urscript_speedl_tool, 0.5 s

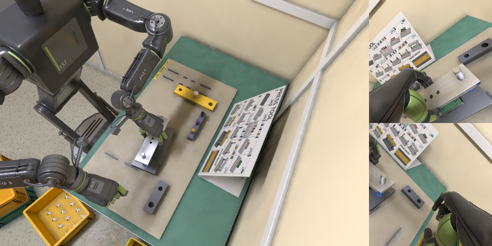R -191 790 151, 0 100 0, 96 0 -26, 26, tips 16 19 107, 17 75 108, 6 44 74, -10 40 66, -21 39 59. L -72 855 374, 0 100 0, -93 0 36, 50, tips 16 -16 124, 24 -80 125, 7 -80 125, -10 -43 56, -22 -42 51. Base. Camera 972, 6 88 46, 100 -7 0

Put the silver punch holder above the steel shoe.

speedl(in_tool([0.000, 0.001, 0.000, 0.00, 0.00, 0.00]), a=5) # right
rq_move(186) # right
set_thumb([0.000, 0.000, 0.000]) # right
set_index([0.000, 0.000, 0.000]) # right
set_middle([0.000, 0.000, 0.000]) # right
set_ring([0.000, 0.000, 0.000]) # right
set_little([0.000, 0.000, 0.000]) # right
speedl(in_tool([0.000, 0.000, -0.002, 0.00, 0.00, 0.00]), a=5) # left
rq_move(110) # left
set_thumb([-0.005, 0.076, 0.018]) # left
set_index([0.003, -0.042, 0.006]) # left
set_middle([0.001, -0.040, 0.009]) # left
set_ring([0.000, 0.000, 0.000]) # left
set_little([0.000, 0.000, 0.000]) # left
set_base([0.000, 0.000, 0.000])
